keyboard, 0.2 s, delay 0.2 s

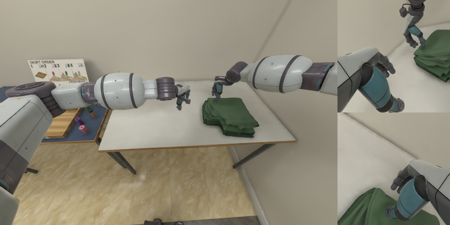R 349 552 637, -1 99 -15, 5 15 99, 46, tips 22 24 153, 30 91 155, 6 91 154. L 86 476 496, 14 98 16, -44 21 -88, 75, tips 21 -10 153, 30 -105 155, 6 -106 154. Base. Camera 661, 0 76 65, 100 0 0

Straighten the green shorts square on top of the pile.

R> d11 r19 s3 e1 x1
